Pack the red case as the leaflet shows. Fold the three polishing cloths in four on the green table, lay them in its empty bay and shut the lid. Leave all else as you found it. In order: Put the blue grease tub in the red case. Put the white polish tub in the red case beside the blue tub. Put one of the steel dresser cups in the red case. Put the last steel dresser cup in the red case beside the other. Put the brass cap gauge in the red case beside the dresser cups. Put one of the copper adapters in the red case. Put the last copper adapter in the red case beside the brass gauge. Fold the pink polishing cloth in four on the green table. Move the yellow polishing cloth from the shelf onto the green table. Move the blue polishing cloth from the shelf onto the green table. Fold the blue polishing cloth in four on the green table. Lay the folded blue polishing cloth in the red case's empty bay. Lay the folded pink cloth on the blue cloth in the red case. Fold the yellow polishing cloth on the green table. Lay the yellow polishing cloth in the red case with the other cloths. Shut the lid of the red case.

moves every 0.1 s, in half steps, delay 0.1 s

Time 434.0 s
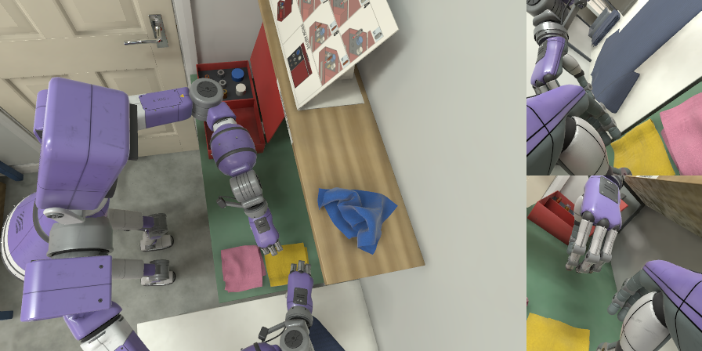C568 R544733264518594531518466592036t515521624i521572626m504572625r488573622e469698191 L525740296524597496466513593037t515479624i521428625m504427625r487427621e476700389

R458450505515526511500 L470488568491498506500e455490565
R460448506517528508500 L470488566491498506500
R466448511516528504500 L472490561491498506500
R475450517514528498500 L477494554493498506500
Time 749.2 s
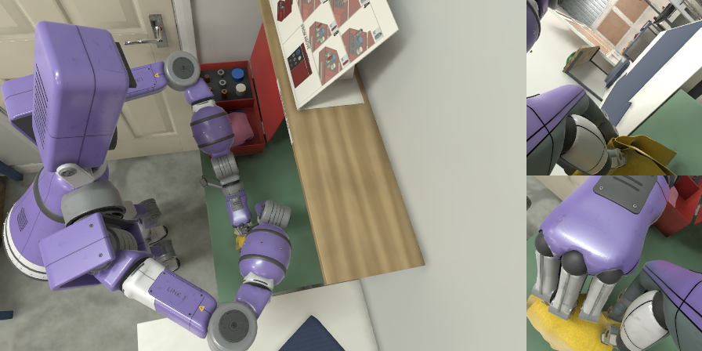C568 R527756305516591461483541590000t516537624i521551626m504548626r488547622e503678237 L511756302533587463484544588000t515461624i519444624m505449626r487451622e462688398

R494516533 L494516533498500501500
R493514535 L492514533
R493512535 L492514533
R493510535502500499500 L493510537e490494517
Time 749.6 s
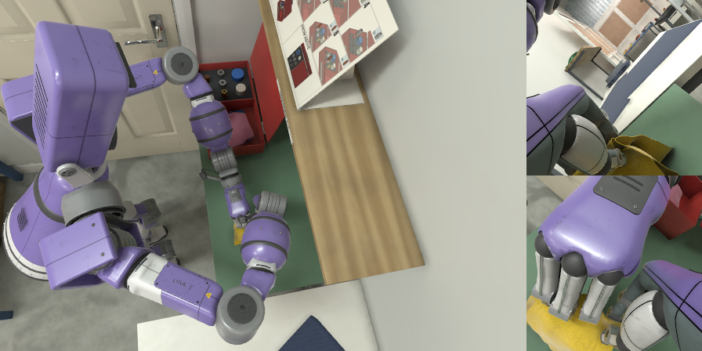C568 R526759313516591461483542589000t516537624i521551626m504548626r488547622e507679244 L510759310533586462484545588000t515461624i519444624m505449626r487451622e460686401

R493506537 L493506537502500499500e485494522
R493504537504500501500 L493506537504500501500e487494520
R495504536 L495506534e488490518
R493506535504500501500 L493506537502500501500e489488515
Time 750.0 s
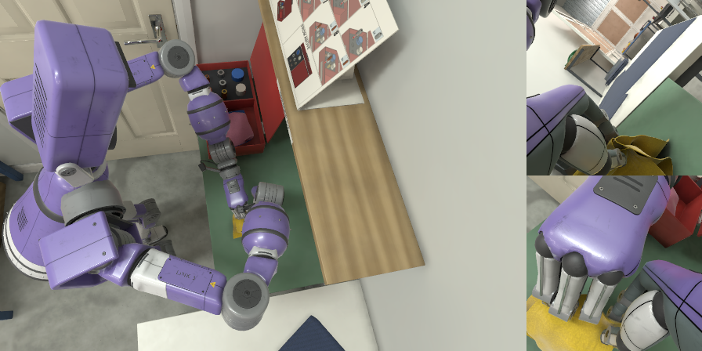C568 R525761320516591462483540590000t516537624i521551626m504548626r488547622e509680250 L508760317533587464484543589000t515461624i519444624m505449626r487451622e458684406

R493504537 L493504537502500501500
R495504534502500501500 L495504534502500501500
R494504533502500501500 L494506531504500501500
R494504526 L496504524
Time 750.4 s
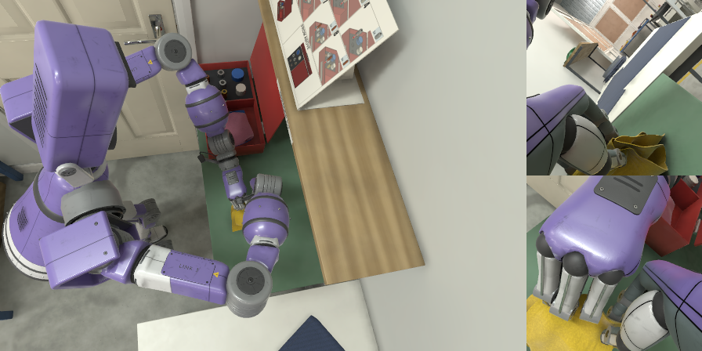C568 R523762329515592464482538591000t516537624i521551626m504548626r488547622e511681256 L507762326533588466484541590000t515461624i519444624m505449626r487451621e456681408

R496502517502500499500 L496502517
hold
hold
hold
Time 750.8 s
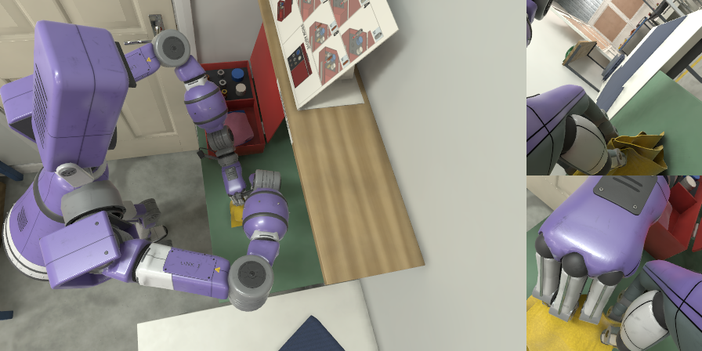C568 R523762330515592465483537591000t516537624i521551626m504548626r488547622e511681258 L507762327532588466483541590000t515461624i519444624m505449626r487451621e455680409

hold
R499502504502500499500 L500502506
R499504511 L499506511502500501500
R497508519504500501500 L497508519504500501500
R496512526506500500500 L496510524506500500500
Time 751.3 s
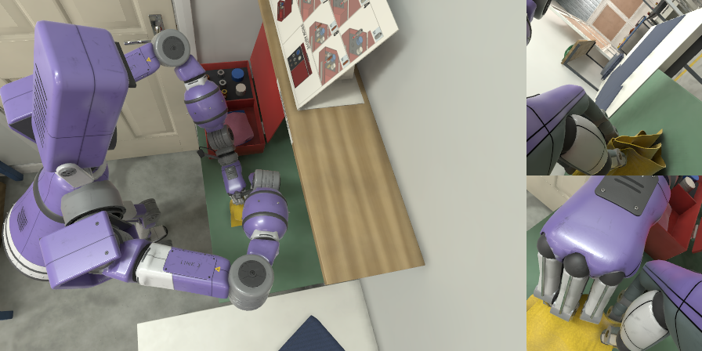C568 R523763332515593467483536592000t516537624i521551626m504548626r488547622e512682259 L506763329532589468483539591000t515461624i519445624m505449626r487451621e455679409

R495514528508500500500 L495514530509500502500
R495516528509500502500 L494518531509500502500
R497518528511500501500 L495520528509500502500
R496520526511500501500 L496522524511500503500
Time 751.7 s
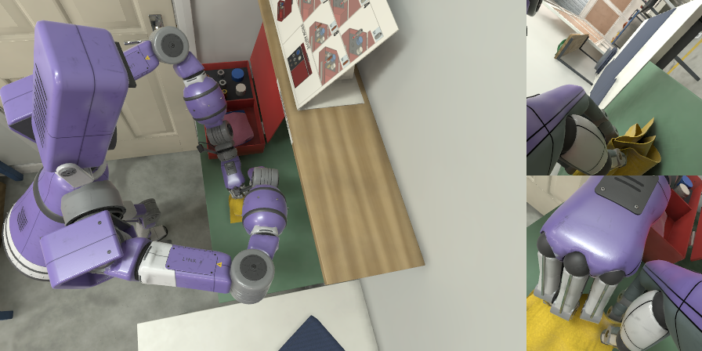C568 R522767340514595474482529594000t516537624i521551626m504548626r488547622e512685262 L505767337531591474483532593000t515461624i519445623m505449626r487451621e454678410

R496522524511500503500 L495522522513500503500e500498500
R497522519511500503500e501514504 L497522519511500503500
R497520513511500501500e501510502 L496518516509500502500
R498510509 L498510509506500500500
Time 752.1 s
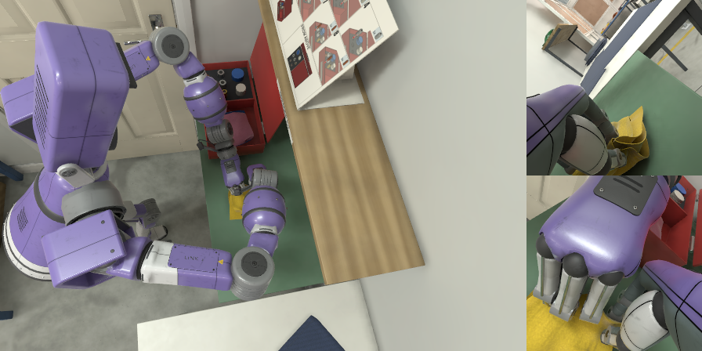C568 R521771343512597480482522596000t516537624i521551626m504548626r488547622e512688263 L505771340530593481483525595000t515461624i519445623m505449626r487451621e454677409

R499506504 L499506504
R501504502502500499500
hold
hold
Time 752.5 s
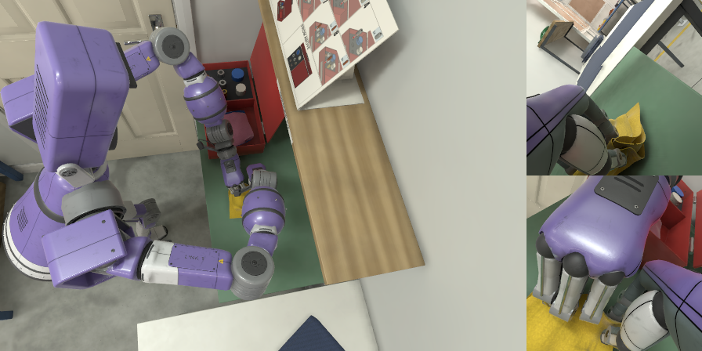C568 R521772344513597482482520596000t516537624i521551626m504548626r488547622e512689264 L505772341530594482482524595000t515461624i519445623m505449626r487451621e454677409

Rt504538480i497475487 Lt505463479m500515492
Rt502527488i498484493m501495496r499506501 Lt503474487i501510496m500507495r500495501
Rt500506497i500506500m500510499r500511501 Lt501496497i501497500m499493499r500488500
Rt498490500i498514500m500517500r500520500 Lt500513500i501488502m499485499r500484501
Rt498485501i496518500m500514500r500514500 Lt499517501i500487502m499483500r500490499
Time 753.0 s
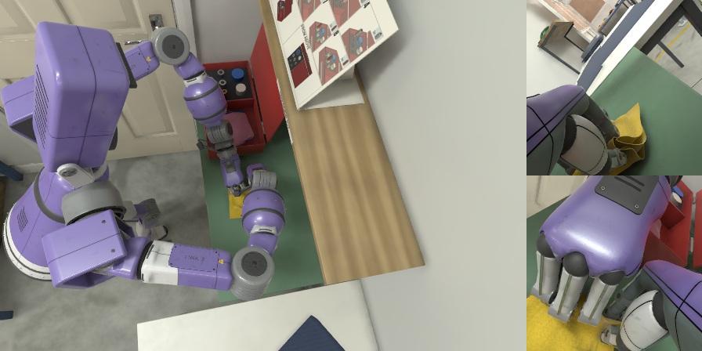C568 R521772344513597482482520596000t516539623i524554626m504554625r487555622e512689263 L505772341530594482482524595001t516459623i521442624m504445625r487443622e454677409

Ri498514499m500513500r500509499 Lt499516502i500490501r500491500
Rt500494501i499506500m500506500r500505499 Lt499506501i500496500m500496500
Lt500501500r500496500
Li500501500
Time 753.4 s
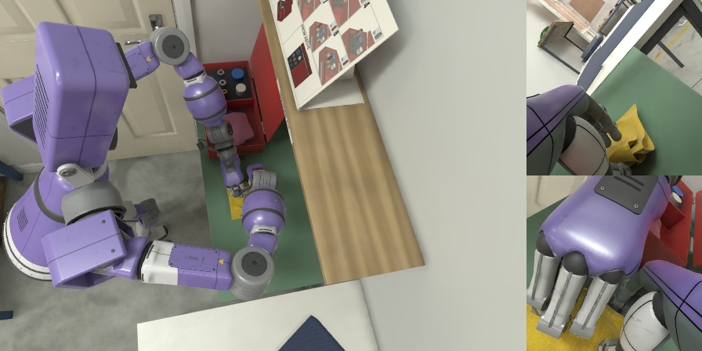C568 R521772344513597482482520596030t515524625i521569626m504569625r487569621e512689263 L505772341530594482482524595030t515476624i521430625m504431625r487431622e454677409

hold
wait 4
R498492501 L499492502
R499480502 L499482504
R498466507501500502500 L498468507502500501500
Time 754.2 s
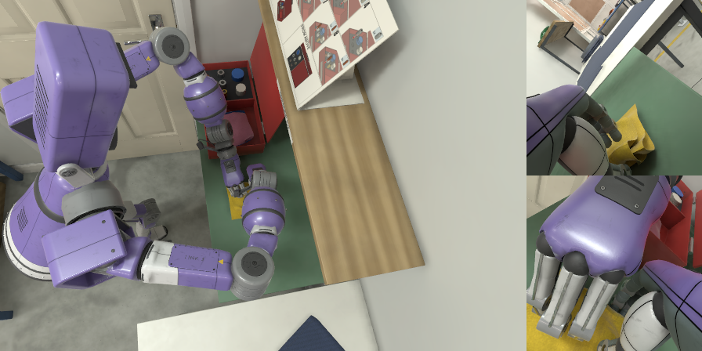C568 R521771344513597482482520596029t515525625i521569626m504569625r487570621e512688263 L504771341530594482482524595029t515475624i521431625m504431625r487430622e454676410

R498456509 L498456509
R501452502504500501500 L498454509502500501500
R504454493509502502500 L500460508503500503500
R511458479514504505500 L503468503503500505500
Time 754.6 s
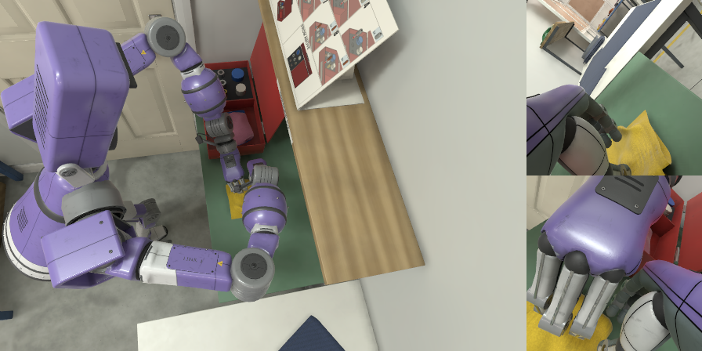C568 R521760345512598485482517597029t515525625i521569626m504569625r487570621e512684260 L504761343528594484482522596029t515475624i521431625m504431625r487430622e453665408

R515466463518506506500 L504476501504500507500
R519470456522506505500 L504484501504500509500e505470478
R521470453522508507500 L505484503505500511500e504478483
R520470451522508507500 L505484505503500510500e502480485
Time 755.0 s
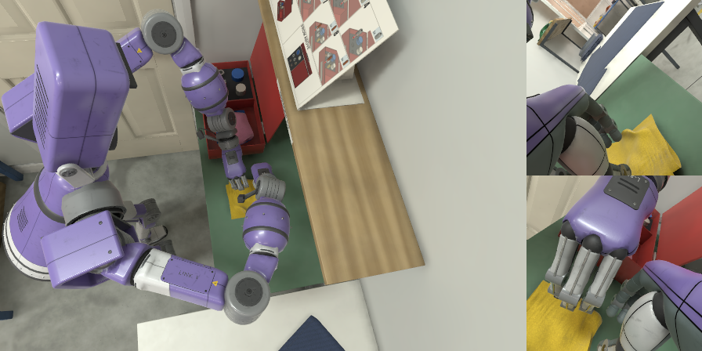C568 R524753336507600500487501599029t515525625i521569626m504569625r487570621e507685244 L505756344522597487481518597029t515475624i521431625m504431625r487430622e454658403

R518472450520506507500 L505486503503500510500e501482487
R514474443519506508500 L504490501504500509500e505490486
R511478437516508506500 L504492501506500507500e503488487
R507482424514510505500 L504496501504502507500e503492489
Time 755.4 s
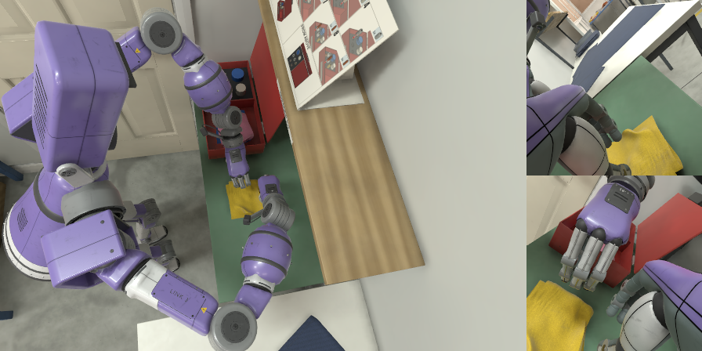C568 R527747325504599514492487599029t515525625i521569626m504569625r487570621e499687230 L505754345516598490480514597029t515475624i521431625m504431625r487430622e454655400

R501486415509508504500 L504500501503502505500
R498486412507508504500 L506502500503500503500
R498488412507508504500 L506504500503500503500e505504495
R498490414507508504500 L504502499503500505500e505506497
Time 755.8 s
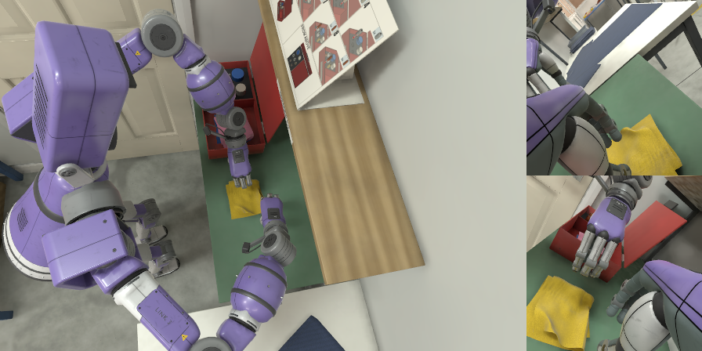C568 R527744306502598520499480598029t515525625i521569626m504569625r487570621e486687215 L506754345513599492480511597029t515475624i521431625m504431625r487430622e456655398

R498490422505506505500 L504502499
R499492440503504503500 L504502499501500502500
R500496461503502503500 L502504501501500502500
R501498481501502502500
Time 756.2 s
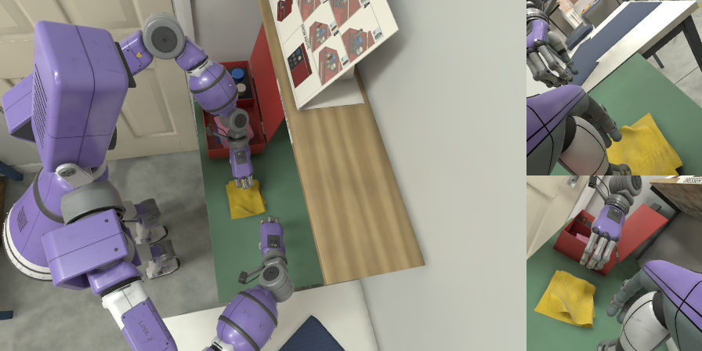C568 R526742294501597524503476597029t515525625i521569626m504569625r487570621e476686208 L507755345511599493480509597029t515475624i521431625m504431625r487430622e456656397

R500500494
hold
hold
L502504499501502502500t500503500i500496500m500497500r500497500e502508501
